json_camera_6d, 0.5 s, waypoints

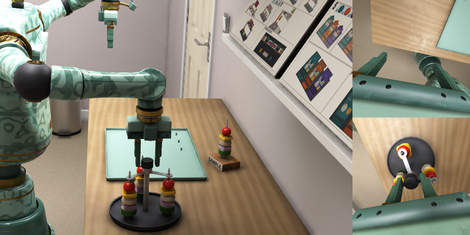R -75 115 1486, -5 94 34, 99 -1 17, 40. L -252 -290 2154, -6 94 34, 12 34 -93, 110. Base. Camera 771, 5 -94 -34
{"right": {"position": [-0.075, 0.115, 1.486], "rotation": [-0.160, -0.348, 0.924, 0.986, -0.008, 0.168], "gripper": 0.040}, "left": {"position": [-0.252, -0.290, 2.154], "rotation": [0.991, 0.010, 0.135, 0.124, 0.342, -0.932], "gripper": 0.110}, "base": [0.000, 0.000, 0.000]}

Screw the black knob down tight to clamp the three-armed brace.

{"right": {"position": [-0.075, 0.115, 1.487], "rotation": [0.411, -0.294, 0.863, 0.910, 0.186, -0.370], "gripper": 0.023}, "left": {"position": [-0.252, -0.291, 2.154], "rotation": [0.991, 0.009, 0.134, 0.123, 0.343, -0.931], "gripper": 0.110}, "base": [0.000, 0.000, -0.001]}
